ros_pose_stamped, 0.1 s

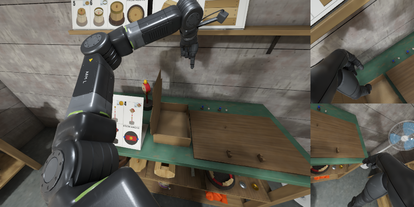R 421 -198 276, 0 0 -100, 100 0 0, 96, tips 15 -12 123, 21 106 124, 4 106 125, -13 107 122, -28 104 102. L 553 347 412, 9 -13 -99, -84 -54 0, 25, tips 16 -19 124, 15 -74 125, 6 -43 74, -10 -40 66, -22 -39 59. Base. Head 48 38. Camera 63 66 602, 51 58 -63, 74 -67 -2
right_pose: {position: {x: 0.4209, y: -0.1976, z: 0.2760}, orientation: {x: -0.708, y: -0.707, z: 0.002, w: 0.002}}
right_gripper: {position: 0.0960}
right_thumb: {thumb_x: 0.0150, thumb_y: -0.0120, thumb_z: 0.1231}
right_index: {index_x: 0.0211, index_y: 0.1056, index_z: 0.1242}
right_middle: {middle_x: 0.0040, middle_y: 0.1063, middle_z: 0.1253}
right_ring: {ring_x: -0.0125, ring_y: 0.1067, ring_z: 0.1216}
right_little: {little_x: -0.0281, little_y: 0.1044, little_z: 0.1022}
left_pose: {position: {x: 0.5535, y: 0.3468, z: 0.4121}, orientation: {x: 0.875, y: -0.478, z: 0.070, w: 0.037}}
left_gripper: {position: 0.0250}
left_thumb: {thumb_x: 0.0155, thumb_y: -0.0189, thumb_z: 0.1243}
left_index: {index_x: 0.0150, index_y: -0.0744, index_z: 0.1252}
left_middle: {middle_x: 0.0061, middle_y: -0.0434, middle_z: 0.0737}
left_ring: {ring_x: -0.0100, ring_y: -0.0402, ring_z: 0.0657}
left_little: {little_x: -0.0216, little_y: -0.0392, little_z: 0.0595}
base: {forward: 0.0000, left: 0.0000, turn_left: 0.000}
head: {pan: 0.837, tilt: 0.663}

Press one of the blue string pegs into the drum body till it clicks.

right_pose: {position: {x: 0.4208, y: -0.1967, z: 0.2765}, orientation: {x: -0.707, y: -0.707, z: 0.001, w: 0.001}}
left_pose: {position: {x: 0.5532, y: 0.3478, z: 0.4123}, orientation: {x: 0.875, y: -0.478, z: 0.071, w: 0.037}}
left_gripper: {position: 0.0249}
left_thumb: {thumb_x: 0.0161, thumb_y: -0.0188, thumb_z: 0.1243}
left_index: {index_x: 0.0149, index_y: -0.0737, index_z: 0.1252}
left_middle: {middle_x: 0.0059, middle_y: -0.0437, middle_z: 0.0739}
left_ring: {ring_x: -0.0101, ring_y: -0.0399, ring_z: 0.0656}
left_little: {little_x: -0.0211, little_y: -0.0391, little_z: 0.0589}
base: {forward: 0.0353, left: -0.0387, turn_left: -0.068}
head: {pan: 0.836, tilt: 0.663}
